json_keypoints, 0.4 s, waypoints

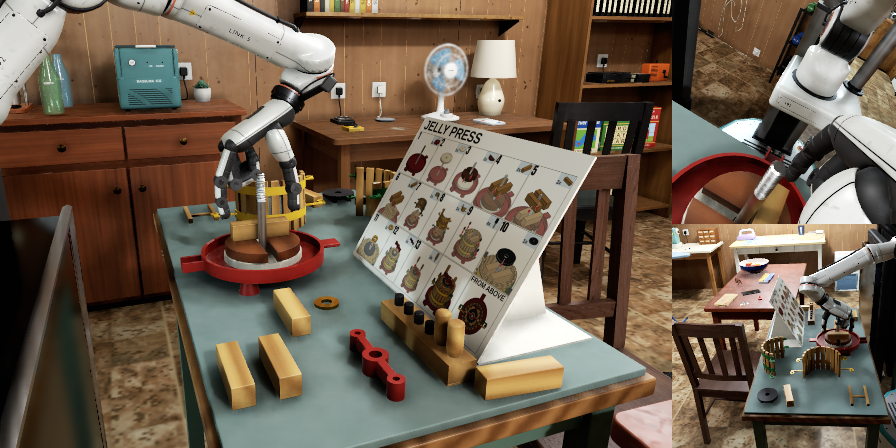R 549 -26 130, -1 -17 -99, -100 6 0, 75, tips 23 -1 177, 21 127 178, 9 63 89, -14 61 80, -31 59 73. Base. Camera 225 -959 414, 44 84 -31, 89 -46 0
{"arm": {"points": [550.2, -5.2, 248.4, 596.4, -28.5, 130.1, 501.3, -22.5, 130.1], "thumb": [22.7, -1.1, 176.7], "index": [20.7, 127.5, 177.8], "middle": [9.0, 63.5, 89.2], "ring": [-14.2, 60.6, 80.2], "little": [-31.2, 58.9, 72.6]}, "base": [0.0, 0.0, 0.000]}

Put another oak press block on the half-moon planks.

{"arm": {"points": [582.0, 55.6, 286.7, 638.8, 38.2, 170.2, 536.9, 18.0, 169.9], "thumb": [21.4, -5.2, 176.7], "index": [21.7, 137.5, 177.8], "middle": [9.0, 61.9, 104.1], "ring": [-14.0, 57.5, 91.0], "little": [-29.2, 54.4, 80.3]}, "base": [0.1, 0.1, 0.000]}
